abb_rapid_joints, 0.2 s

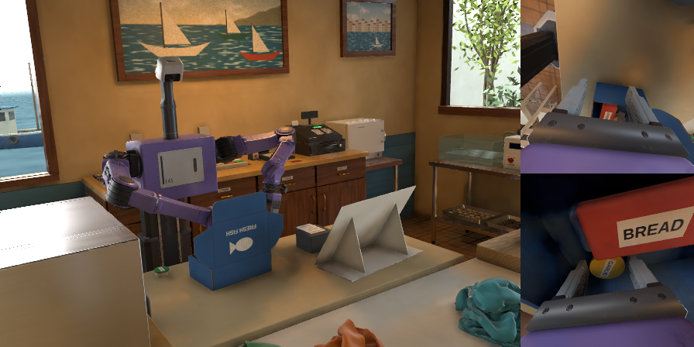R joints 84 21 67 98 -96 -75 106, 490 -31 25, 28 1 -96, -3 100 0, 69. L joints 121 75 47 131 -64 -77 -16, 380 237 143, 1 -20 -98, 100 3 0, 69. Torso joints 788. Base. Camera 1896 -823 726, -81 55 -20, 57 82 -5
T_ROB_R: MoveAbsJ [84.2,21.3,67.2,97.6,-95.7,-75.4,106.4], vmax, fine, tool0;
T_ROB_R: g_MoveTo 68.5;
T_ROB_L: MoveAbsJ [121.0,75.2,46.6,131.0,-63.8,-77.3,-15.9], vmax, fine, tool0;
T_ROB_L: g_MoveTo 68.9;
Set_torso [788.3];
Set_base [0.0,0.0,0.0];

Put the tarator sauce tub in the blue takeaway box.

T_ROB_R: MoveAbsJ [91.0,23.9,70.5,103.2,-87.3,-81.4,107.4], vmax, fine, tool0;
T_ROB_L: MoveAbsJ [121.2,75.4,46.7,131.1,-63.6,-77.5,-15.8], vmax, fine, tool0;
Set_torso [787.1];
